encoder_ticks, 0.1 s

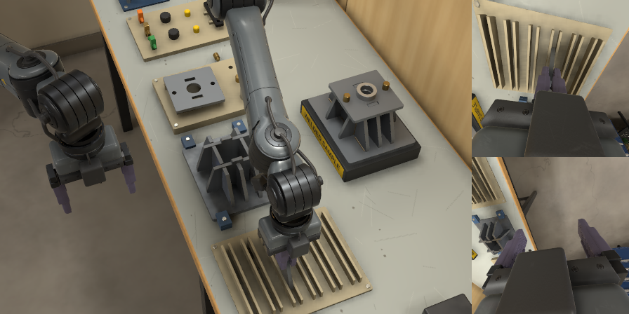R joints -6 4 -25 112 3 -105 23, 355 -102 246, 0 0 -100, 0 -100 0, 94. L joints 14 -5 -7 59 9 -73 -1, 488 177 70, 0 0 -100, 0 -100 0, 7. Torso joints 745. Base. Camera 990 -113 1070, -59 23 -78, 37 93 -1
1979,2089,1759,3322,2077,853,2311,94,2210,1997,1972,2715,2151,1218,2035,7,745,0,0,2048

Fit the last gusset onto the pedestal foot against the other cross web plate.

1979,2089,1759,3322,2077,853,2312,94,2205,1998,1970,2732,2153,1205,2034,0,745,0,0,2048
